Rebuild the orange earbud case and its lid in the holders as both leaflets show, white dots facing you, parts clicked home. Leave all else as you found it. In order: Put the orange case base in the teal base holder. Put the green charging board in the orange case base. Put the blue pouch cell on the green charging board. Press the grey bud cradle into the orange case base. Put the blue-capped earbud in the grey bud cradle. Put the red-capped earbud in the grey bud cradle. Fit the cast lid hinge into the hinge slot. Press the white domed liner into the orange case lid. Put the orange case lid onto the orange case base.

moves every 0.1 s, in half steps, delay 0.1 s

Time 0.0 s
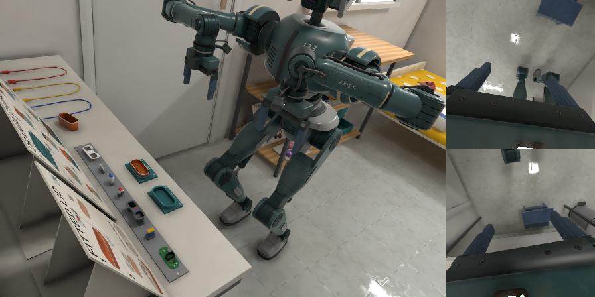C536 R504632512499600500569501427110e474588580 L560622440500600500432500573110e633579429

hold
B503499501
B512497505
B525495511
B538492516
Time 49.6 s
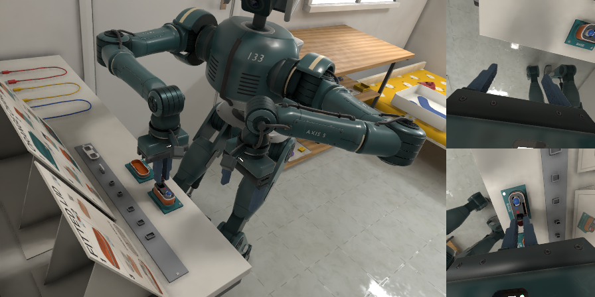C536 R488646414501600498422500437012e445593477 L535636398500600500437500578088e610585399

R500514500
R500516498
R502518498
R502514500
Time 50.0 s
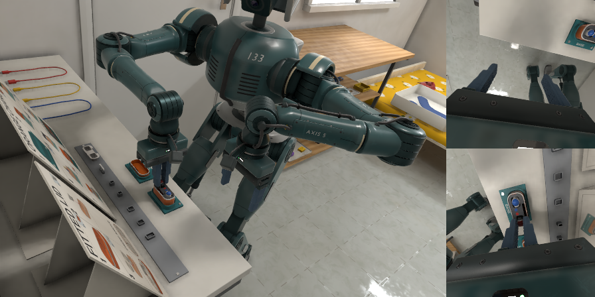C536 R488650414501600498422500437012e445596477 L535636398500600500437500578088e610585399

hold
hold
R500502500500500500510
R500502500500500500507
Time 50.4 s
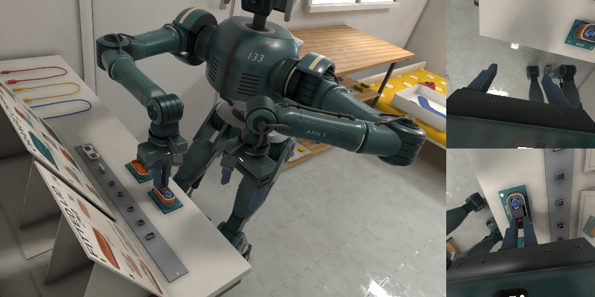C536 R488651414501600498422499437012e445596477 L535636398500600500437500578088e610585399

hold
hold
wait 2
R500486502
R498470502
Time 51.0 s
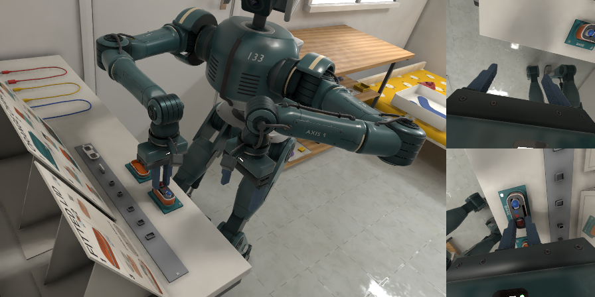C536 R488651414501600498422499437019e445595477 L535636398500600500437500578088e610585399

R482468506
R462480513
R435490524
R415496532502500500500
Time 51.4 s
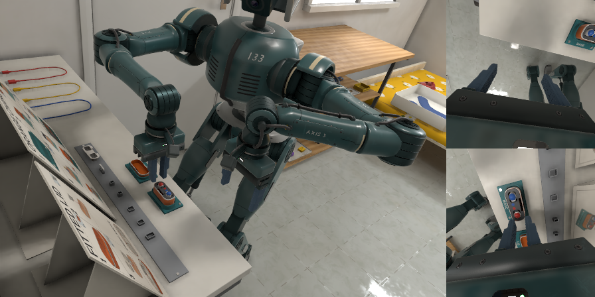C536 R484646415501600498422499437019e442593479 L535636398500600500437500578088e610585399

R403500538
R401502538
R401502536502498502500
R405502534
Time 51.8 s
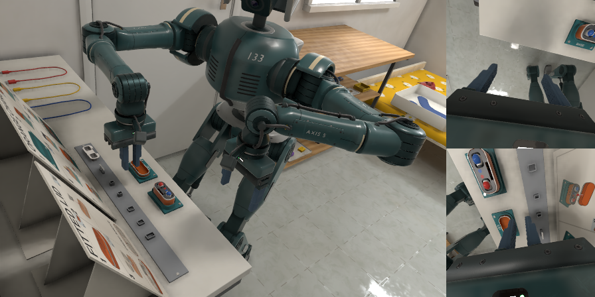C536 R462645424501600499422500437019e429594494 L535636398500600500437500578088e610585399

R425510530
R449520521
R472532511
R486534504
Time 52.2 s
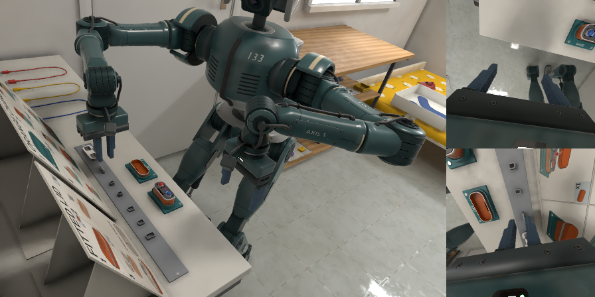C536 R448648430500600499423500437019e424595501 L535636398500600500437500578088e610585399

R496524502
R500508500
hold
hold
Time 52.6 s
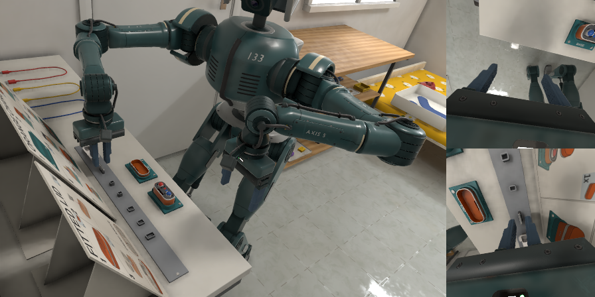C536 R447652430500600500423500437019e424597501 L535636398500600500437500578088e610585399

R500510500
R500520500
R500522502
R500516500
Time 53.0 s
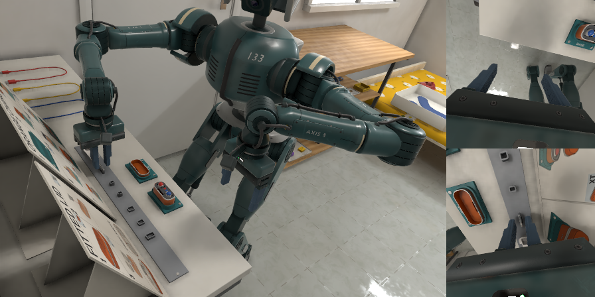C536 R447655430500600500423500437019e424598501 L535636398500600500437500578088e610585399

R500510500
hold
hold
R502500500500500500481
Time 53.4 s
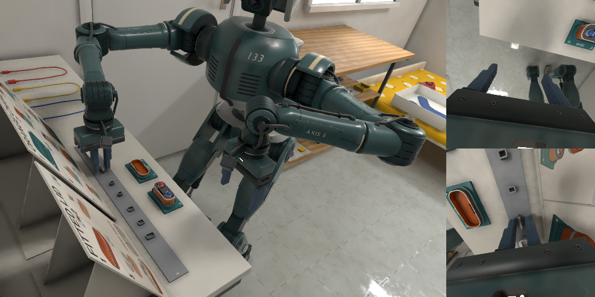C536 R447657430500600500423500437019e424599501 L535636398500600500437500578088e610585399

hold
R500500500
hold
hold
